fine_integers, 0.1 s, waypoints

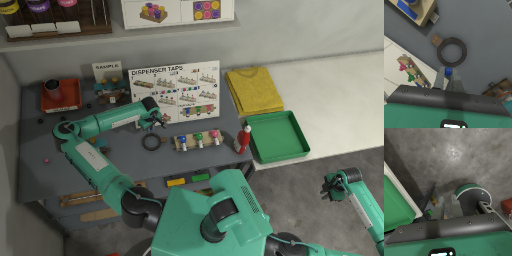R 451 -478 167, -1 0 -100, -95 -30 0, 17. L 552 388 104, 4 2 -100, -86 51 -3, 16. Base. Camera -205 86 1453, 53 6 -85, 28 -96 10
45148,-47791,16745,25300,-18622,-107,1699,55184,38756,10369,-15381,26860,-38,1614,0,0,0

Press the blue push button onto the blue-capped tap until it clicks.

45183,-47839,16702,25308,-18628,-112,1699,56052,28595,11369,-15275,27507,-80,688,14,20,-2
